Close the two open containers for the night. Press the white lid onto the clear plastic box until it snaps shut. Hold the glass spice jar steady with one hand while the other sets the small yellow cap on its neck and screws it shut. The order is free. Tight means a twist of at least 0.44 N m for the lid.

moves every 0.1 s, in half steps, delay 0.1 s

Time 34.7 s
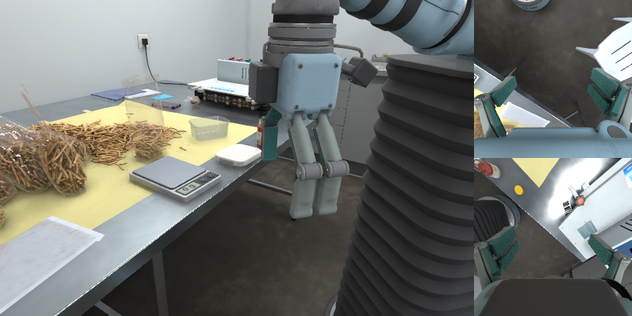C525 R548517576500600500477500597120e587458530 L518540332500600500523500403120e575495345

hold
R503502499501500498500
R509516499502504494500
R522538498504510484500
R534562496510516476500
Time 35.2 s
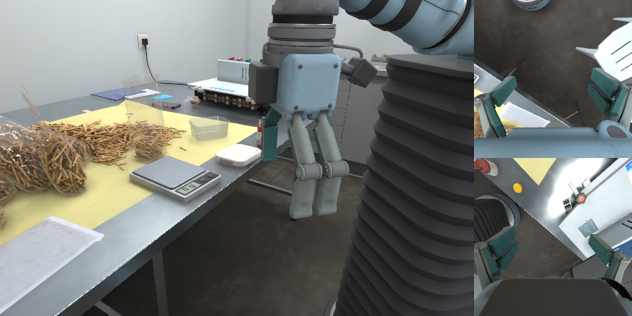C525 R550521576505600501480500598120e587460531 L518540332500600500523500403120e575495345

R545582495516518470500
R549594492523518470500
R546602488530516473500
R537604478535514482500e522544509
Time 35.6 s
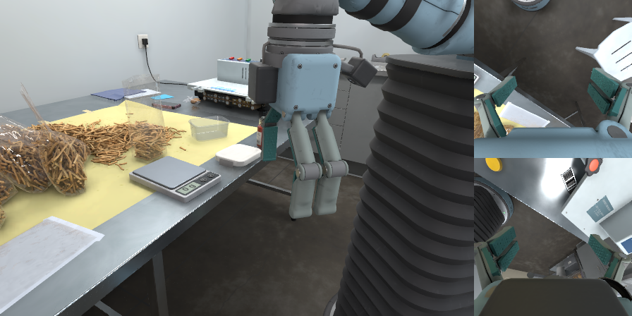C525 R560541575528595516492486599120e591467533 L518540332500600500523500403120e575495345

R519604464538508496500e529552509
R493602448537502515500e534556507
R471598423530498534500e536558506
R448586395518496551500e538558502
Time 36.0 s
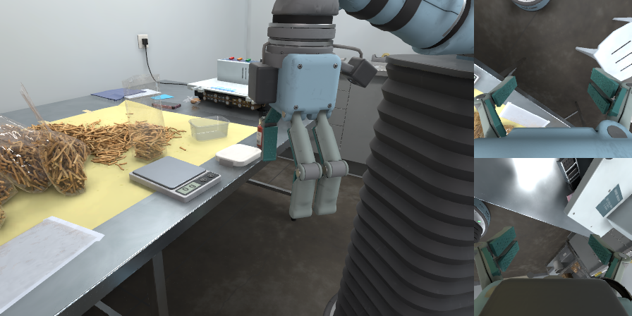C525 R561560566526589538496461592120e596476535 L518540332500600500523500403120e575495345

R433568367504496564500
R428546348489498571500
R430520336473500571500
R436498334465502570500
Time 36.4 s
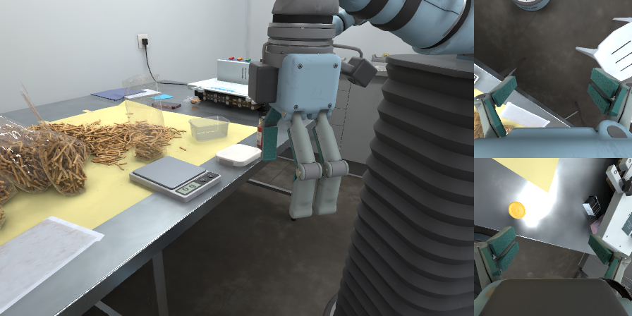C525 R548571538484590541513461591120e604488535 L518540332500600500523500403120e575495345

R449480350461502560500
R461470372463502550500
R474470405469502535500
R484478444478500521500
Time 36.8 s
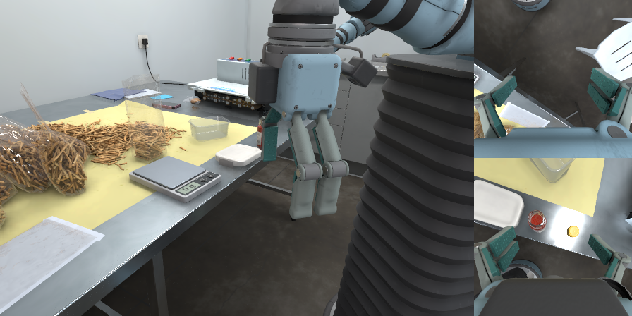C525 R538566507448583519527494596120e611497533 L518540332500600500523500403120e575495345

R493492475
hold
hold
R499500502500500500500
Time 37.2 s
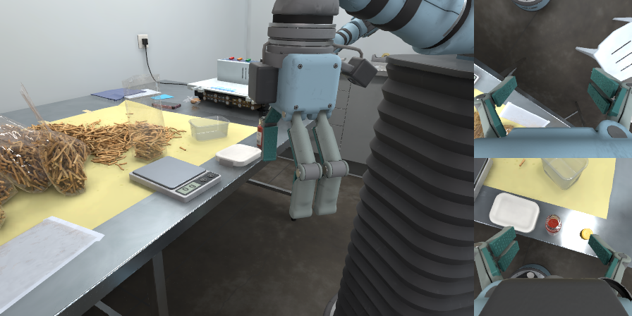C525 R537565504445582515526500597120e611496533 L518540332500600500523500403120e575495345

R500500500500500500460
R495504502500500500460
R489512506500500500460
R481522510499500502460
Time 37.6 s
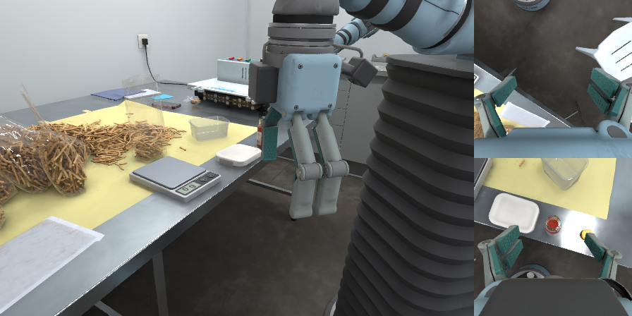C525 R537565505445582515526500597101e612497532 L518540332500600500523500403120e575495345

R477530510499500502460
R475532509
R476532505
R481528505
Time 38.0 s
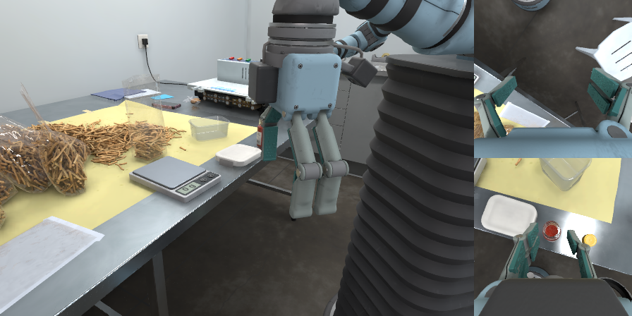C525 R532572507445582515526501597051e614508527 L518540332500600500523500403120e575495345

R486522503
R493514501
hold
R500500500
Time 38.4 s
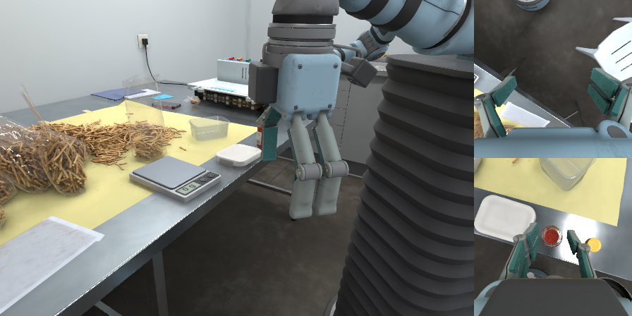C525 R529576507445582515526501596051e614515523 L518540332500600500523500403120e575495345

R500498500502500501463
hold
R500500500500500500500
hold
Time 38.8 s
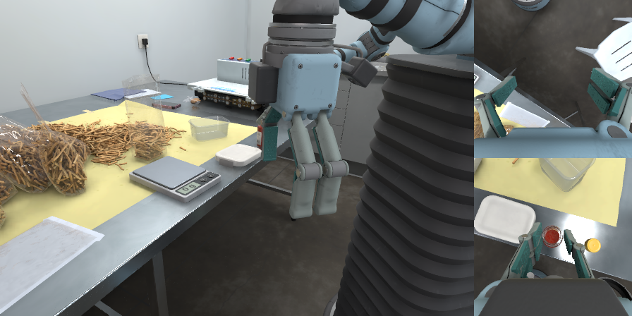C525 R529575507444582515526500597035e615515522 L518540332500600500523500403120e575495345

R500500500
R500492500
R499480502
R499468502
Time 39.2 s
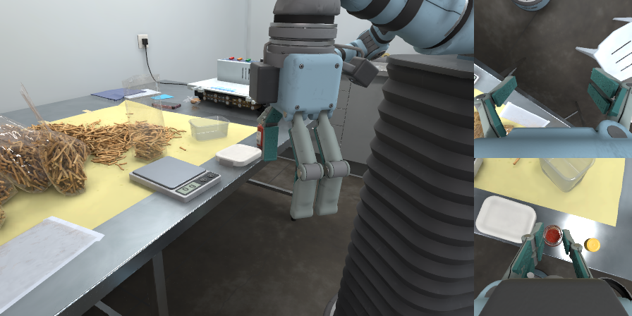C525 R529574507444582515526500597033e614514523 L518540332500600500523500403120e575495345

R500462500
R501474498
R501488498
hold
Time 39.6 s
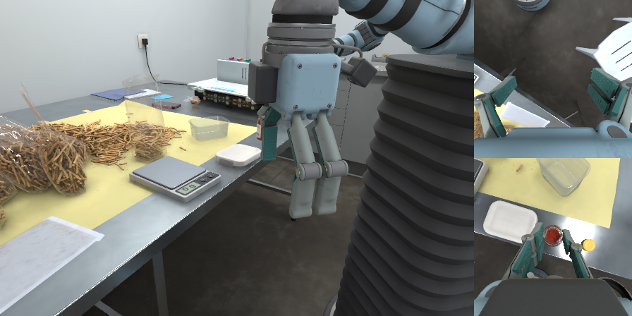C525 R529568507444582515526500596033e612507527 L518540332500600500523500403120e575495345

hold
hold
R496496488500494500500 L497506512506498502465
R490492472500488500500 L493516527512494503500
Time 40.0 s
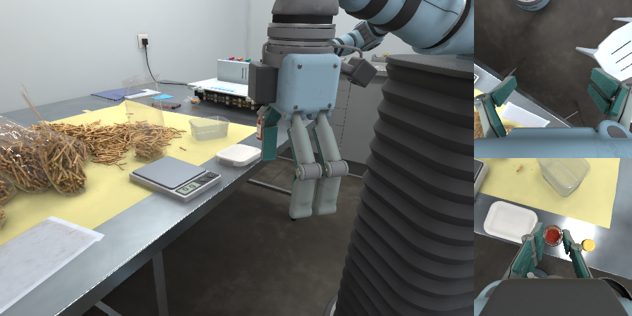C525 R529568507444582515526500597032e612507527 L518540332500600500523500403120e575495345

R480486449500480500500 L487530553521488506500
R471480428499470502500 L483542575531484508500
R467480417499466502500 L480548587537482511500
R464478412499464502500 L477548594541478510500
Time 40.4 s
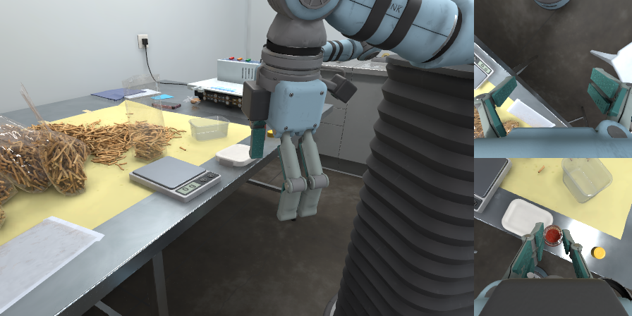C525 R524565495443582506509500600032e610514523 L515547344495599516532517407119e576497347

R465478410499464502500 L479542599545474507500
R466478413499464502500 L483536601548470504500
R466478413497464501500 L485530602551464501500
R465478415497464501500 L485526600553462498500
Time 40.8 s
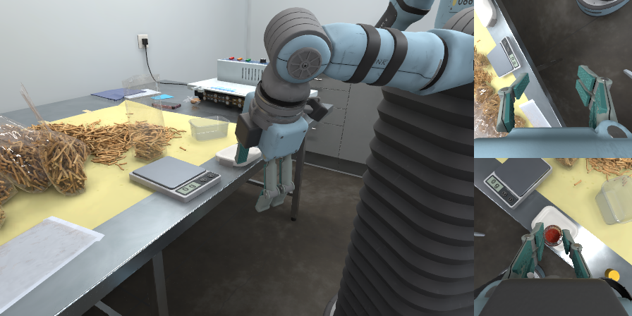C525 R517561477443582491483499599032e603527509 L510556365486589544548545424085e577503350

R466478413499464502500 L486520598555460492500
R465478415499464502500 L487514590556458488500
R467478416499464502500 L489510580555456486500
R467478416497464501500 L489506571554456483500
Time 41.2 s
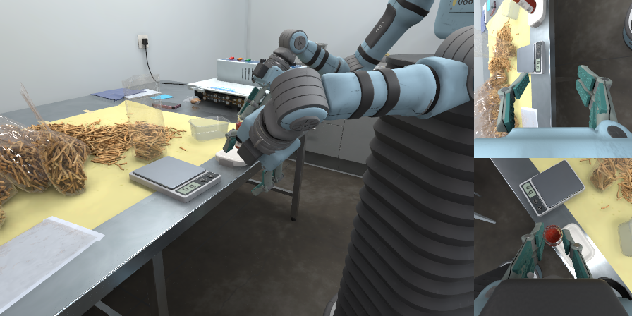C525 R509557459448582476458499591032e593533493 L507560385474568569569563464085e580508354

R467478416498466499500 L490504561551458480500
R468478414500464500500 L492504553551458475500
R468478414499464502500 L490506546552458473500
R469478416499466502500 L489508537552458473500
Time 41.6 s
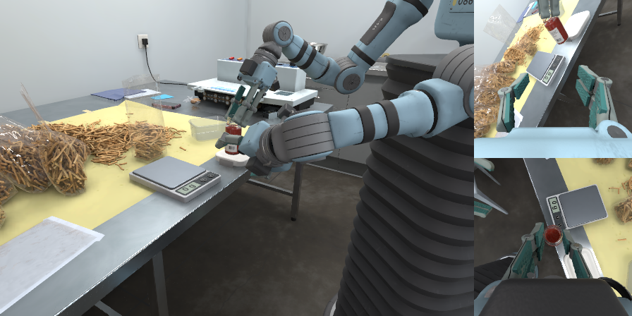C525 R502553441457582463436500576032e581532477 L505561398461546580583555509085e584515357

R469478416499464502500 L491510529551458469500
R476480421499466502500 L492510520548460468500
R487484432499474502500 L493514517546462467500
R500488442499482502500 L495514513542464470500
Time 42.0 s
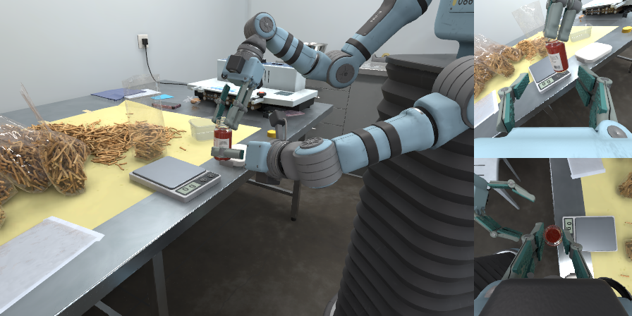C525 R496549421468582453417500556032e569525460 L503563404444526578583520553085e588519361

R513494451 L497512507531472476500
R522498455498498499500 L498506506521480485500
R530502458
R534504460 L500502500503496497500
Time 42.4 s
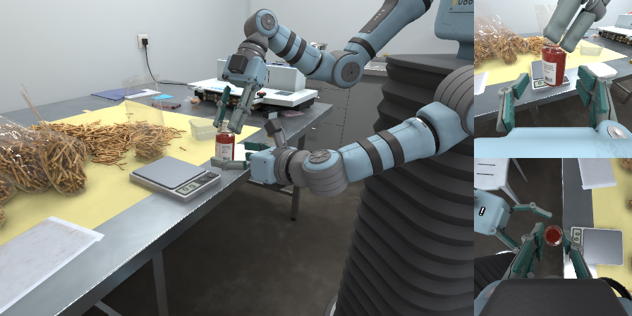C525 R499548412469582451415500553032e570525454 L502565405436521574575500566085e591522364

R529504464
R525504471 L500500500500500500500
R515502484
R506500496500498500500
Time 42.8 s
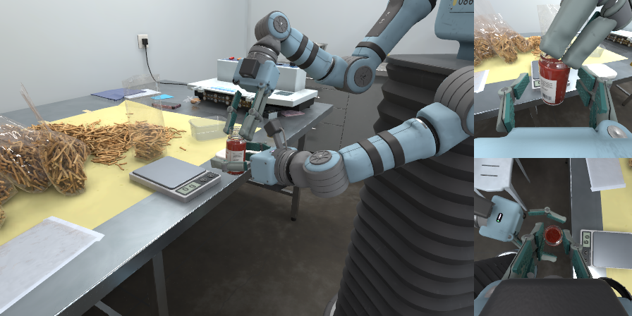C525 R505549406469582451415500553032e575527448 L502565405435521573575500566085e591523364

hold
hold
hold
hold
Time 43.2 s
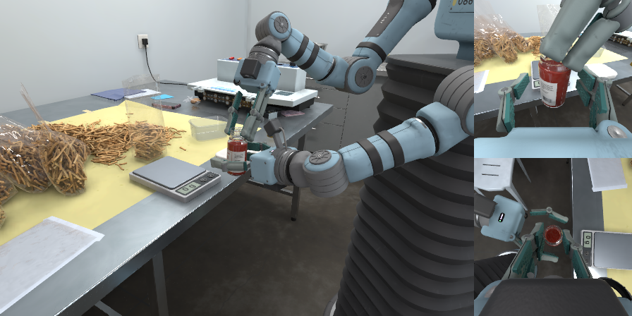C525 R505549406470582451415500552032e575527447 L502565405435521573575500566085e591522364

L503500499500500500469
R499498497501500498500
R498498495503500497500
R500498496
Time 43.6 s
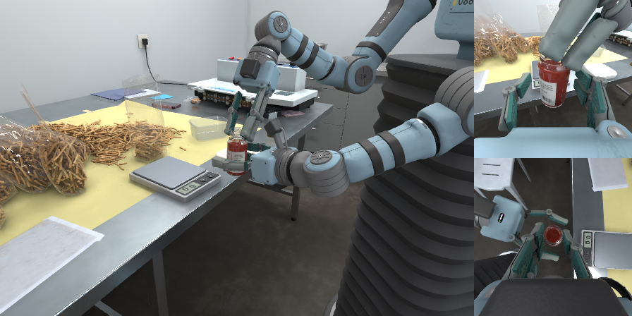C525 R505549405471583452415500552032e574526446 L502565405435521573575500566061e591523364

hold
hold
R500498500 L500498500500500500461
hold
